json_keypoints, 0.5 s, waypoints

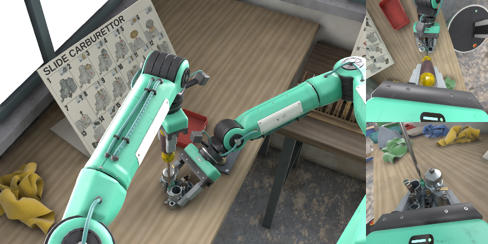R 561 -60 20, 26 85 -47, 96 -29 -1, 75. L 560 -44 246, 1 2 -100, -90 43 0, 31. Base. Camera 139 433 1053, 40 -51 -76, -79 -61 -1
{"right": {"points": [530.0, -161.3, 76.1, 515.4, -45.6, 20.8, 606.1, -73.6, 19.8]}, "left": {"points": [558.2, -46.6, 366.4, 536.9, -33.0, 246.4, 582.6, -54.9, 246.5]}, "base": [0.0, 0.0, 0.000]}

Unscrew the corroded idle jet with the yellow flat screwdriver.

{"right": {"points": [530.1, -161.4, 76.2, 520.3, -47.2, 20.6, 601.9, -72.4, 20.1]}, "left": {"points": [561.5, -46.8, 366.3, 551.7, -50.0, 246.3, 567.9, -38.3, 246.4]}, "base": [-0.1, 0.2, 0.000]}
